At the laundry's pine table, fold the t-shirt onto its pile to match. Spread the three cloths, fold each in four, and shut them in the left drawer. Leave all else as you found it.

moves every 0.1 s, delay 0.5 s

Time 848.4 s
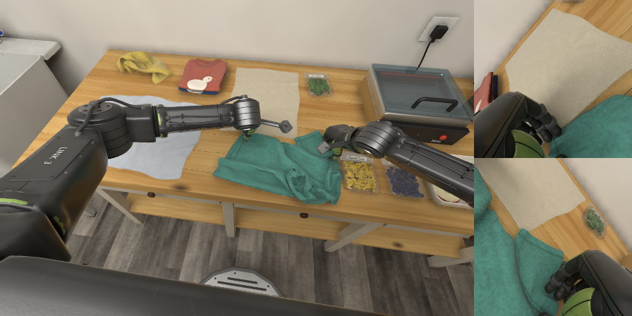C557 R572646347510599502487500599022t515529624i521566625m504565625r488565622l472567609e618581262 L508646365487599503478500402021t515471624i521435625m504435625r488435622l472433610e437581312 E508556

Rt500505500i500495500m500496500r500494499l500495500 Lt500495500i500506500m500505500r500505500l500506499
Rt500505500i500495500m500495500r500494499l500495500 L499502496t500495500i500506500m500505500r500505500l500506500
Rt500505500i500494500m500495500r500495500l500495500 L499502496t500495500i500507500m500506500r500505500
Rt500506500i500494500m500495500r500496500l500494500 L498503495t500494500i500508499m500506500r500506500l500504500
Rt500506500i500494499m500495500l500495500 Lt501492500i500507498m500506500r500505500
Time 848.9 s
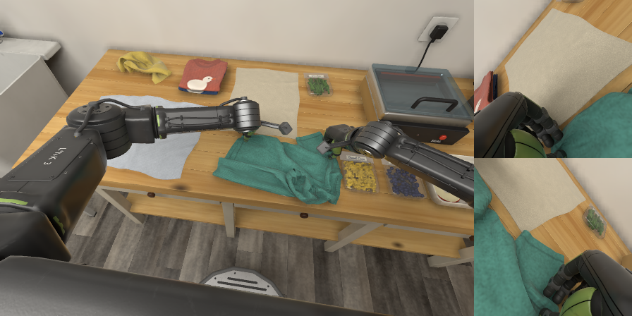C557 R572646347510599502487500599011t515534624i521560625m504559625r488556622l472559609e618581262 L508646364487599503478500402009t515466624i521442626m504443626r488442622l472442610e436582312 E508556

Rt501508499i500493498m500494500 Lt501488497i499507498m500503498
Rt501504498i500495498m500493499 Lt504471487i497516493m501509494
Rt502521492i499489496m501494496 L499503498t506457476i496525488m501514492
Rt504537482i497480491m501490493 Lt507453471i496528485m501516491
Rt507549472i496474487m501487492
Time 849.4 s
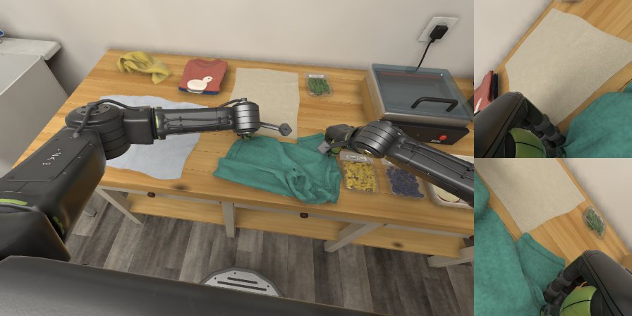C557 R572646347510599502487500599001t514538626i521554626m504553626r487548622l472551610e618581262 L508646363487599503478500402000t514463626i522448626m504449627r487451622l472450609e435582312 E508556

hold
R499500499 L498501498i496526486
R498498498 L497498497499500499500
R498493498500501501500 L496493497499501498500
R497487497500502502500 L494488496500502497500
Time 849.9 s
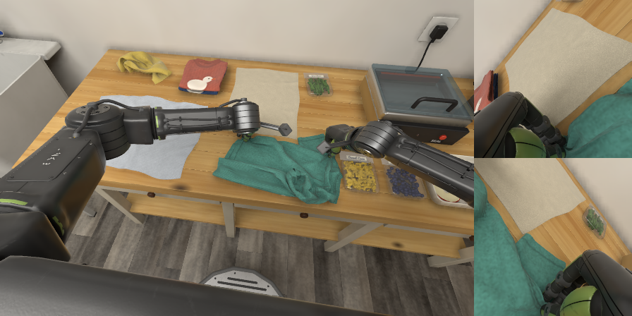C557 R572646347510599501487500599000t515540625i522552626m504551625r488547621l472549609e618581262 L508646363487599503478500402000t514461626i522450626m505449627r488453622l472451609e435582312 E508556

R496483496500502503500 L492484495500503497500
R494482496500502503500 L490482495499503496500e486490501
R494483496500502503500e499493507 L489482495499504496500
R493484495 L489482495499504497500
R493484495500502502500 L489483495499504498500
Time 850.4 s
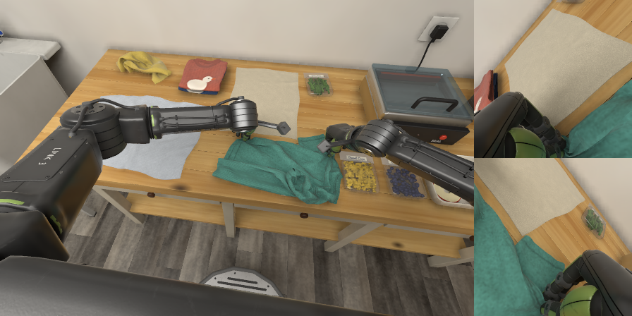C557 R571644347509600501488500599000t516541625i523552626m508552626r488547621l472549609e618580261 L507644362489599502477500403000t513460625i521454624m504449626r488453622l472451609e434581311 E508556

R491485494499502502500 L488483496499504498500
R491486494499502502500 L486483496499504498500
R490487494500502502500 L486484496500504497500
R490489494 L487486496500504497500
R491491494500501501500 L488488496499504498500
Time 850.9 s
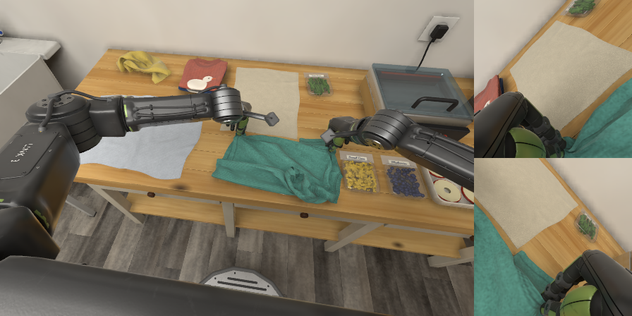C557 R568635345504600501491500600000t516541625i523552626m508552626r488547621l472549609e620576261 L502634360495600501471500404000t513460625i521454624m504449626r488453622l472451609e424576311 E508556

R492493495500501501500 L490490496
R494496496 L493493497500502499500
R497498497 L496497498
R499499498
hold
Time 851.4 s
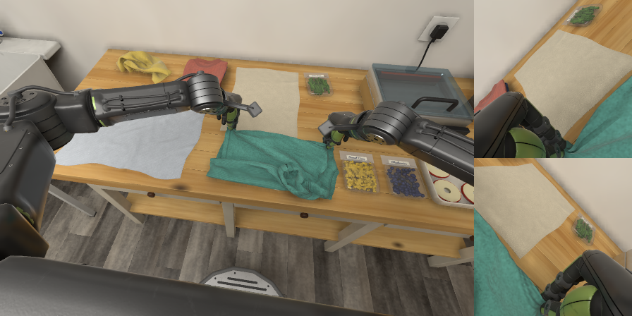C557 R564628343501600500495500600000t516541625i523552626m508552626r488547621l472549609e620575262 L496626358499600501464500407000t513460625i521454624m504449626r488453622l472451609e414572308 E508556

hold
hold
hold
hold
L499499498
R499497498501500500500 L498496498
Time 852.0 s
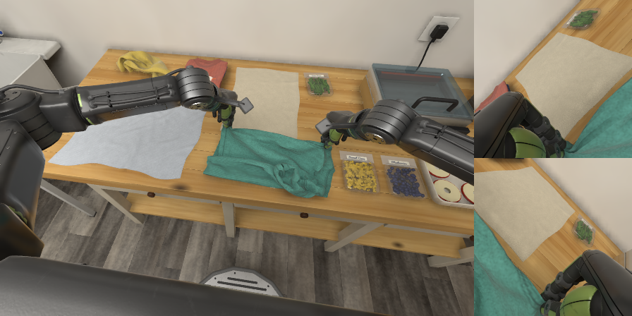C557 R562626342500600500495500600000t516541625i523552626m508552626r488547621l472549609e620575262 L493624358500600500461500408000t513460625i521454624m504449626r488453622l472451609e410571307 E508556

R497492498502500501500 L496492498501500499500
R496486498503500501500 L494487496503501499500
R495481498504500500500 L492482495504502498500e493491498
R494476498505499500500 L491477495504502498500
R493474498505499500500 L489474495505502498500
R494474497506499500500 L490474495505502498500
R494474498506499500500 L490474496505502497500
R495474498505500501500 L491474495505502497500
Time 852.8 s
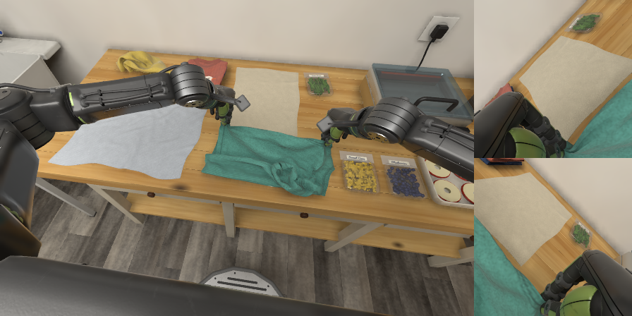C557 R561622341499600503495497600000t516541625i523552626m508552626r488547621l472549609e620574262 L492620357501600503461503408000t513460625i521454624m504449626r488453622l472451609e408569306 E508556

R494474498505500501500e499492506 L491474495505502498500
R495474498506499500500e498492506 L492474496505502498500
R495474498506499500500e499493505 L493473496505502498500
R496473498506499500500 L493473496506502498500
R496474498506499500500 L493474497506502497500
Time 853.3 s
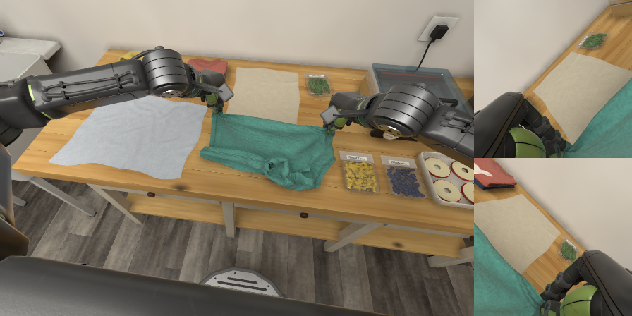C557 R558608341499599513494487599000t516541625i523552626m508552626r488547621l472549609e621571262 L487606356506599512458513410000t513460625i521454624m504449626r488453622l472451609e400564302 E508556

R496474498506499501500 L494474497505501497500
R497474499506499501500 L495473497505501497500e496491497
R497475499506499501500 L495472498505501497500
R497475499506499501500 L495473498505501497500
R497474498506499500500 L495474497505501497500
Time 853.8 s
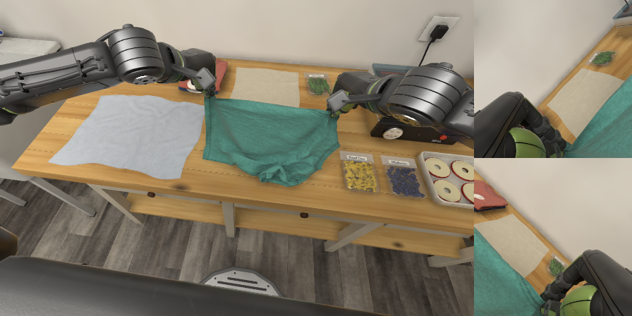C557 R555594342499597524493476597000t516541625i523552626m508552626r488547621l472549609e622566263 L483592355511597521455524414000t513460625i521454624m504449627r488453622l472451609e393559297 E508556

R498474498506499500500 L495474497506501497500
R498474499506499501500 L495473497506501497500
R498475499506499501500 L495473497505501497500
R498475499506499501500 L496472498505501497500
R498474499506499501500 L496472498506501497500
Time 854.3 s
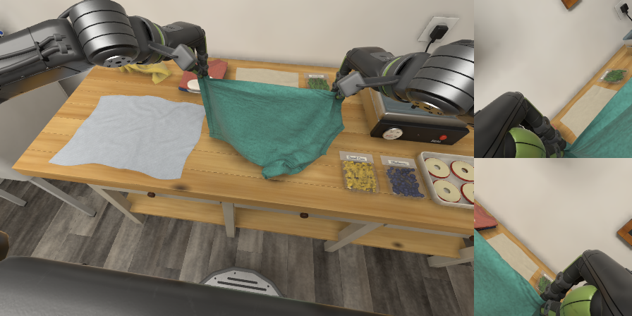C557 R554581342496594534491466593000t516541625i523552626m508552626r488547621l472549609e622563263 L480578355517594530455534417000t513460625i521454624m504449627r488453622l472451609e389555294 E508556

R498474499506499501500e497492505 L496473498505501497500
R499475499507499500500e497491504 L497473498505501497500
R499478499506499500500 L498476498505501498500
R500481499505499501500 L499479497504501498500
R500486499 L499485498503501498500
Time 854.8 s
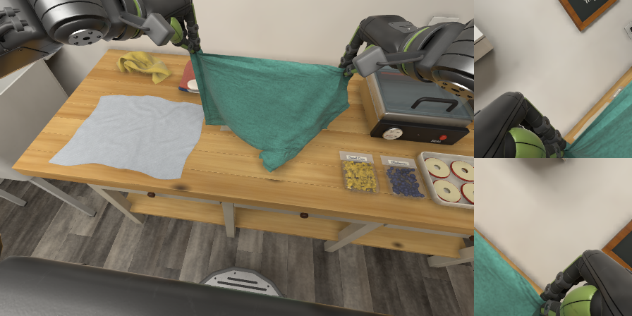C557 R553567343495590544490455589000t516541625i523552626m508551626r488547621l472549609e623559264 L478563355522589539456545422000t513459625i521454624m504449627r488453622l472451609e386552290 E508556

R500491499502500500500 L499490498
L499495498501500499500
hold
hold
hold
